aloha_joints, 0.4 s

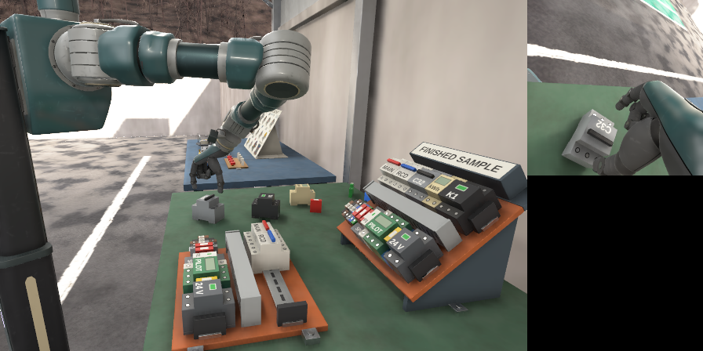R joints 87 54 -115 118 110 -43 -61, 360 -74 102, 0 0 -100, -31 95 0, 52, tips 15 1 124, 15 92 125, 7 44 74, -10 40 66, -21 39 59. Torso joints 804. Base. Camera -191 -825 390, 70 66 -27, 69 -73 0
[1.527, 0.941, -2.005, 2.065, 1.911, -0.755, -1.067, 0.54, 0.015, 0.001, 0.124, 0.015, 0.092, 0.125, 0.007, 0.044, 0.074, -0.010, 0.040, 0.066, -0.021, 0.039, 0.059, 0.804, 0.000, 0.000, 0.000]

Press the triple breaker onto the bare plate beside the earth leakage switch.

[1.507, 0.929, -2.018, 2.045, 1.903, -0.728, -1.084, 0.51, 0.015, 0.004, 0.124, 0.015, 0.089, 0.125, 0.007, 0.044, 0.074, -0.010, 0.040, 0.066, -0.021, 0.039, 0.060, 0.803, 0.000, 0.000, 0.000]
